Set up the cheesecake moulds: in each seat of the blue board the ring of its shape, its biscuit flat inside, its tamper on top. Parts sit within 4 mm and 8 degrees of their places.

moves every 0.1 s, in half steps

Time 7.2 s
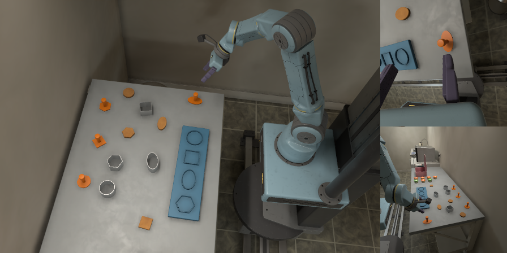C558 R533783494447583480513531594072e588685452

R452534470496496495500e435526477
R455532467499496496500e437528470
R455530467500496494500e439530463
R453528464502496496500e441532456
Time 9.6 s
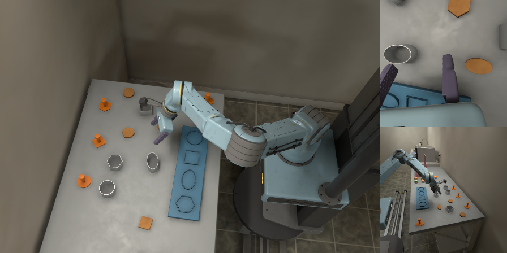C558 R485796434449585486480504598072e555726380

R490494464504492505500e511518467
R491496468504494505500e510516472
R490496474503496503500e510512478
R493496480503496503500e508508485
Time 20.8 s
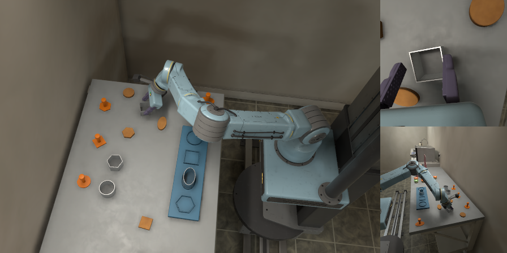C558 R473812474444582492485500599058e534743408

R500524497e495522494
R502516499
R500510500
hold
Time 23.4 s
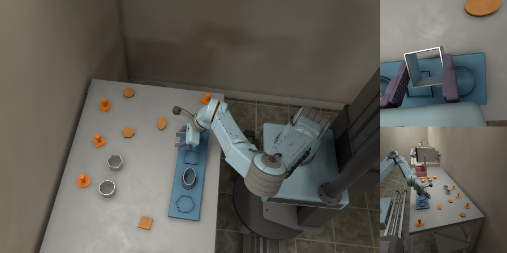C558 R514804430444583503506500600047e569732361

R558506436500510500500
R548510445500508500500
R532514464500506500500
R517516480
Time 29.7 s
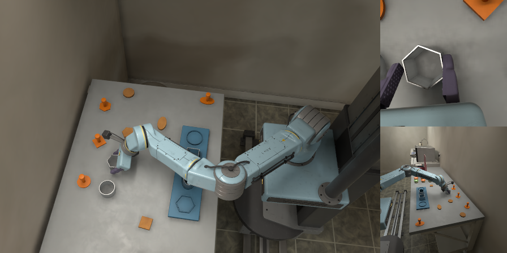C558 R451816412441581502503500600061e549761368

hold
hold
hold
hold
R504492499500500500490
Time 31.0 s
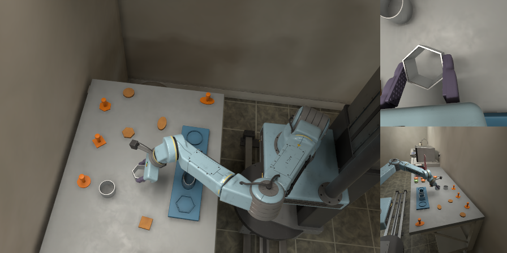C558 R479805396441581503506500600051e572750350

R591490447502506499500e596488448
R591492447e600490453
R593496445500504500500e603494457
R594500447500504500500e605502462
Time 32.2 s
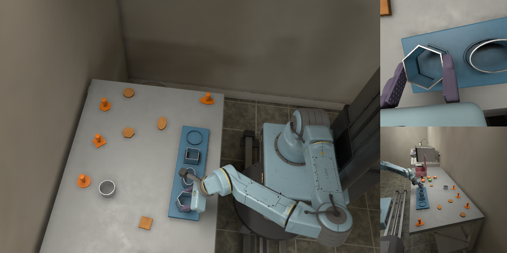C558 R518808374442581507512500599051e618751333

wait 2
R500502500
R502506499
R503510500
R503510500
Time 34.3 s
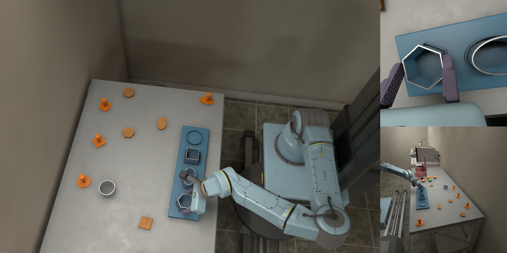C558 R518812374442581507512500599058e618755332

hold
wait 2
R501486502500500500507
R497472505
R474460510499496498500
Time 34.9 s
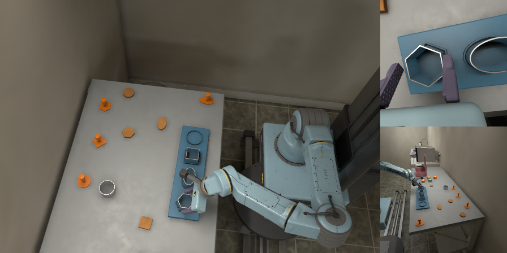C558 R518809374441581507512500599065e618752333

R444458512500490497500
R421468516500486497500
R407482518500484497500
R398490520500484497500e396488536
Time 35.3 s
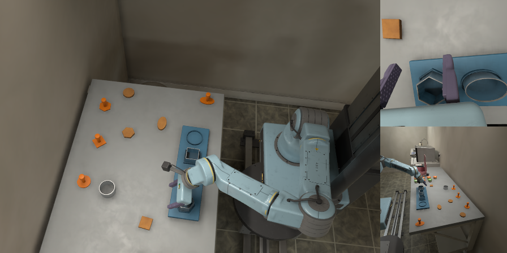C558 R505802377443582502504500600066e601743338

R398492520500484497500e398496539
R400494519500484497500e401498544
R400498519500484497500e403500550
R398500517500482497500e403508556
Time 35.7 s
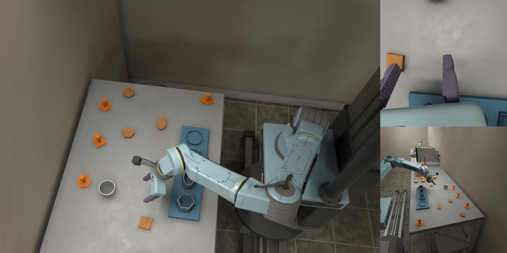C558 R482801381445583496492499600066e579743348

R398502517499482496500e405514559
R400504519500484497500e409518563
R407506518500484497500e416522565
R421510513499486498500
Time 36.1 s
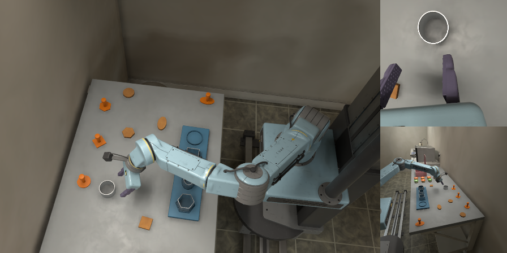C558 R458801385448585489478500598066e559747361

R435512511499490498500
R457514506500492500500
R476514503500494500500
hold
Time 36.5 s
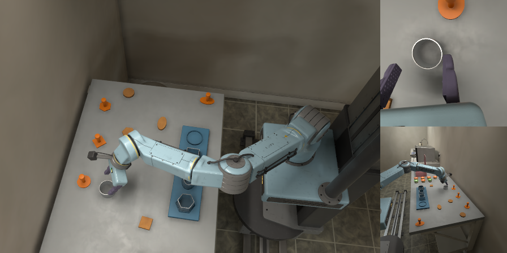C558 R448803387450585486472500596066e550751370

hold
hold
hold
R493512495
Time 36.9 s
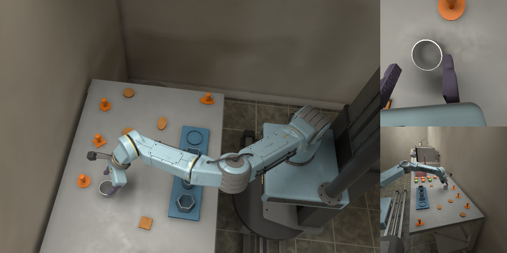C558 R447804387450585485472500596066e550751370

R488524492
R488536492
R490540495
R496536495
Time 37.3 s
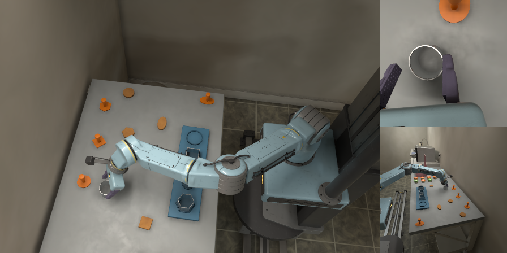C558 R445811385450585485472500596066e548756371

R500530497
R500518497e499516496
R499512498e500512497
Re502504499
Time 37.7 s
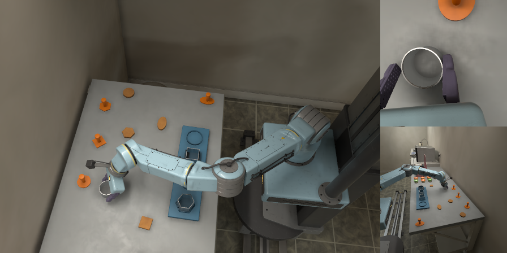C558 R445816385450585485472500596066e548759370

R500500500
hold
hold
R500500500500500500483
hold
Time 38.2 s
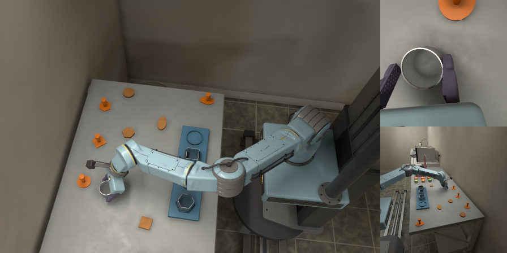C558 R445816385450585485472500596066e548759370

hold
hold
hold
hold
R504492502500500500490
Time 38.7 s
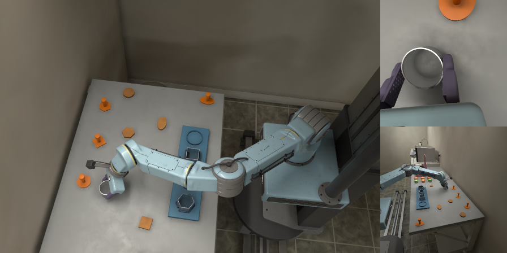C558 R445815385450585485472500596055e548759370

R508478506
R526466517
R551462537500502500500
R573462550e538442477
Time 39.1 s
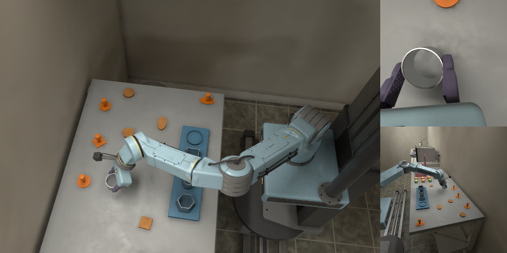C558 R453808391449585485472500596055e551752368

R583468558e540440481
R585474561502502499500e538440488
R587478562500504497500e534442494
R588480564e531444499
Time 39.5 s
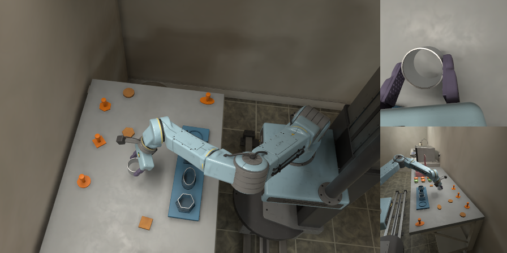C558 R471803404449585486474500596055e560739365

R589480563
R587484562502502499500
R589488563502504499500
R591490564
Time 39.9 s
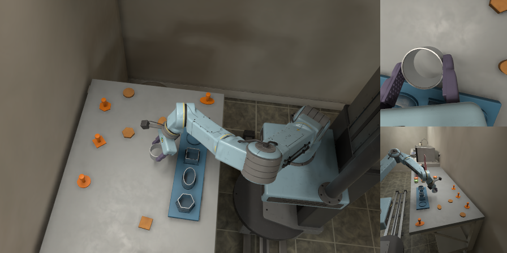C558 R491800417449585487475500597055e566726367

R589490565
R588492564500502500500e512456529
R588498564499504498500
R588504561
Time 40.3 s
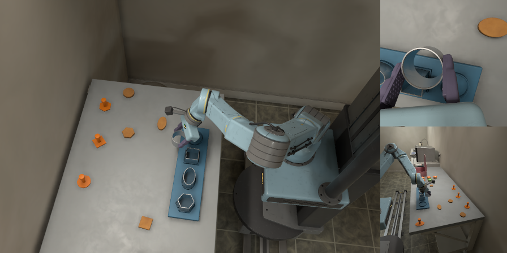C558 R510798431449585487477500597055e568716374

R585510561502502499500
R572522552502502499500
R549538537
R527542522
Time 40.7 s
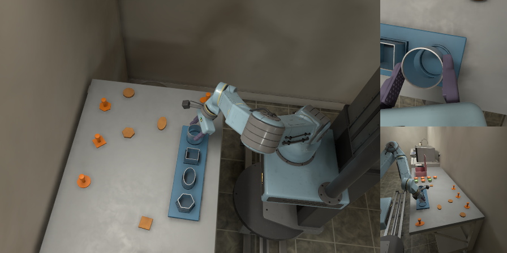C558 R523804441449585488477500597055e565712383

R512534508
R503522500
hold
hold
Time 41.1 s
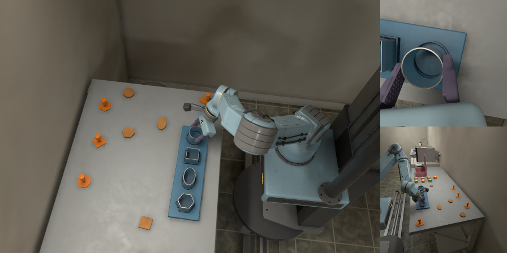C558 R524808441449585488477500597055e561716384

hold
R498500501
R496502501
R494504500
R497506500
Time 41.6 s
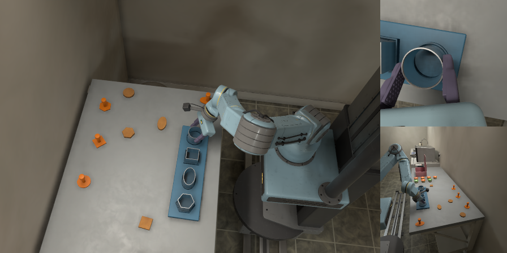C558 R523809442449585488477500597055e560716384

R500506500
R500508500
R500508500
R500508500
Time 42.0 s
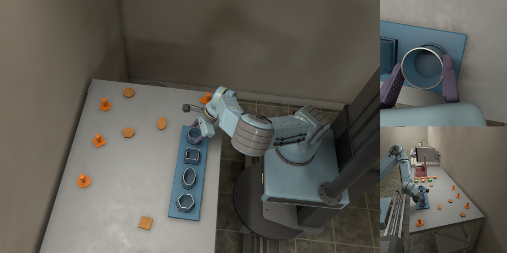C558 R523810441449585488478500597055e559718384

R500506500
hold
hold
hold
R500500500500500500510
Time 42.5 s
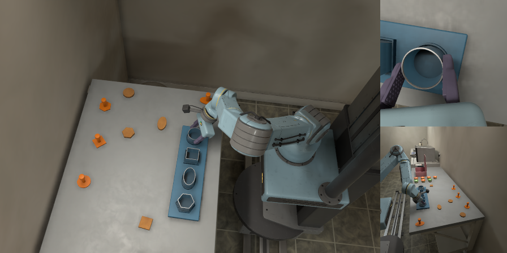C558 R523811441449585488478500597055e558718384

R500500500500500500508
hold
hold
hold
hold
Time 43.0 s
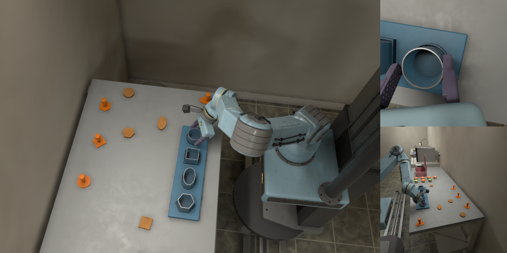C558 R523811441449585488478500597063e558718384

R500488503500500500509e504494499
R497474508500502500500e511486501
R480464517500508500500
R463460527498516501500
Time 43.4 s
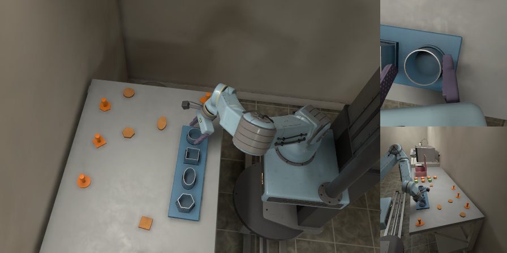C558 R521806444449585490480500598072e560716384

R442472540500524503500
R430488551501530502500
R427502550501532502500
R433506548500530503500
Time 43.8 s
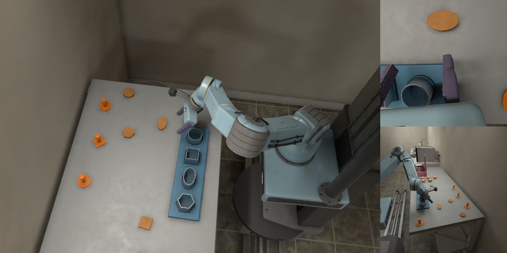C558 R509803452447585499498500600072e555722384

R443512542501524502500
R455516531501518502500e470548502
R472518519501512502500e476540500
R487516509500506500500e486524499
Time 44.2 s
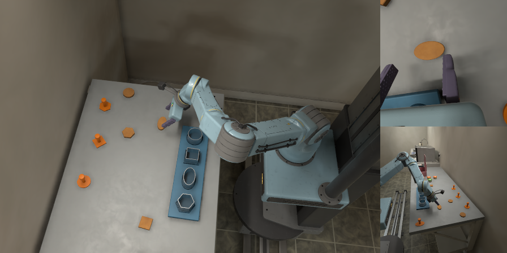C558 R497806460447584508515500599072e548731385

R497508503
R498504501
hold
R500500500
R500502500
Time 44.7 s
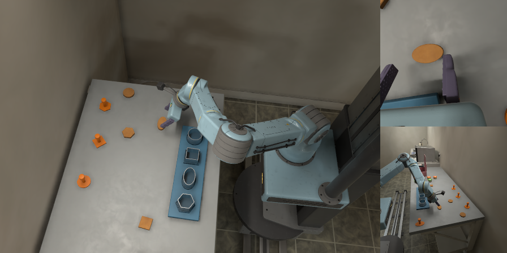C558 R497807461447585509516500599072e548732385

R493512501
R487524501
R484532500
R484536500500498500500
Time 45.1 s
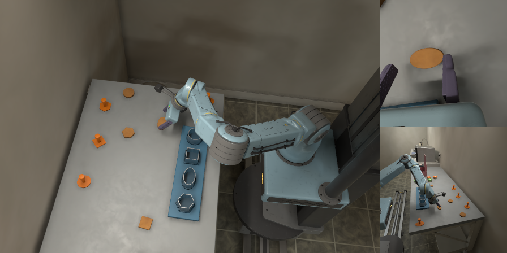C558 R495811461447585509516500599072e545736386

R489534499
R496528498
R500520497
R500512500
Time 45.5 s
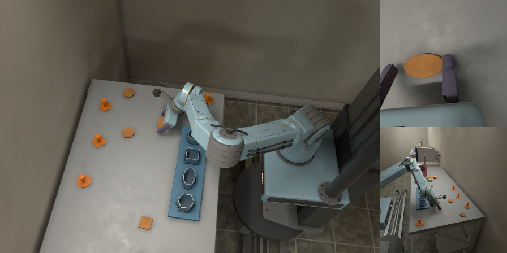C558 R493818460447585508515500599072e543741386

hold
hold
hold
R502500499500500500484
hold
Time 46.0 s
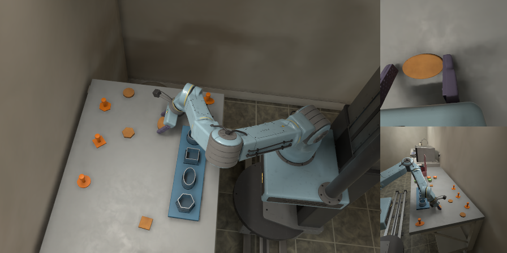C558 R493819460447584508515500599070e543742386

R499500498
hold
hold
R501500502500500500493
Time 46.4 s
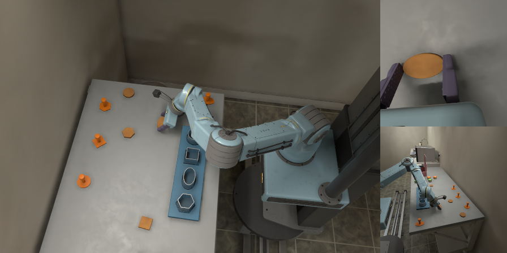C558 R493819460447584508515500599061e543742386

R500492500
R500480497
R508464482500500500504
R520452459e541464462
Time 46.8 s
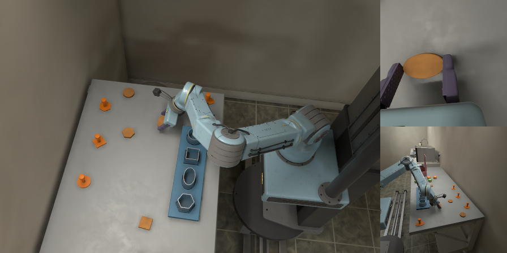C558 R494814459447584508515500599061e545738385

R528448435
R532456421501500502500
R535464416
R539472410500498500500
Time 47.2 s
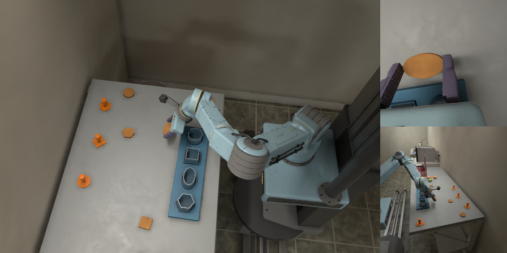C558 R501805443446584509515500599061e560730371

R539476410e582482433
R539480410e585490433
R539484408e591494437
R540488406498498501500e595498441
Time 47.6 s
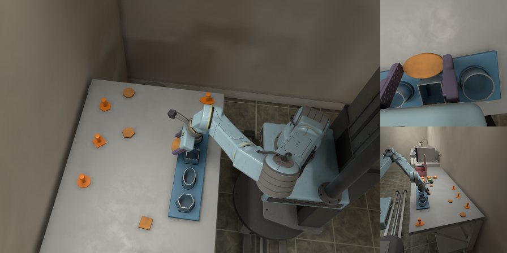C558 R508800426447584508514500599061e579727356

R540492409e594506447
R537498412
R532504421
R527514439
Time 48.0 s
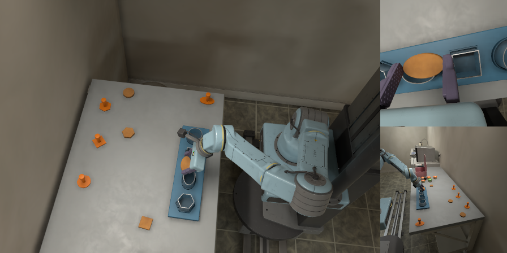C558 R517799406446584507513500599061e599729346

R518520460
R507522481500498500500
R502516496
R500508500
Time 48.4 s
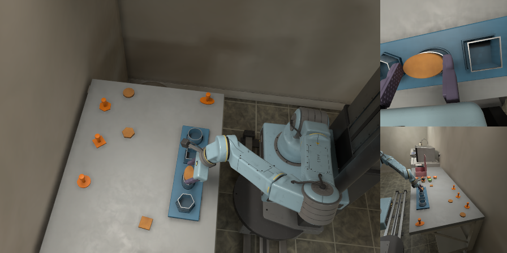C558 R521803399446584507513500599061e603733342

hold
hold
hold
R502502499
R504506499
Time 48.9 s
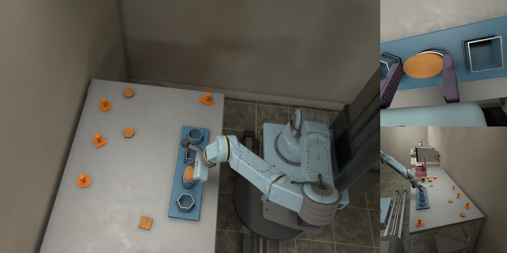C558 R521804399446584507513500599061e603733342

R504508499
R502508499
R500510500
R500510500
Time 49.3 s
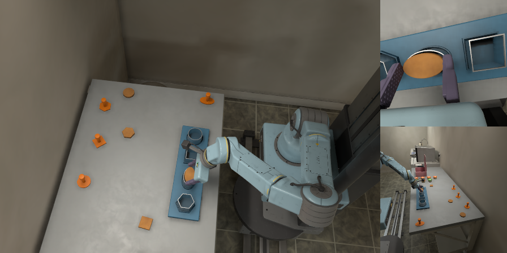C558 R521805398446584507513500599061e603735341

R500506500
hold
hold
R500500500500500500510
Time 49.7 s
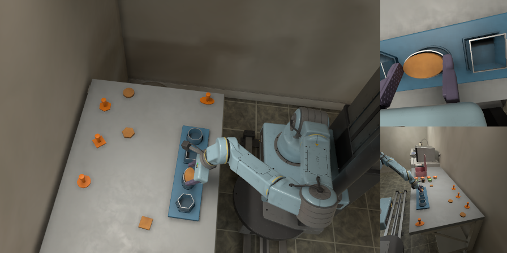C558 R521807398446584507513500599061e603735341

hold
hold
R500496503
hold
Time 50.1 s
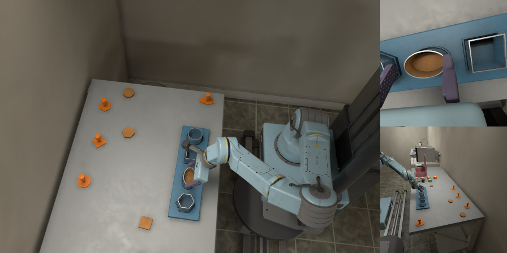C558 R521806399446584507513500599071e603735341

R500498503500500500492
hold
hold
hold
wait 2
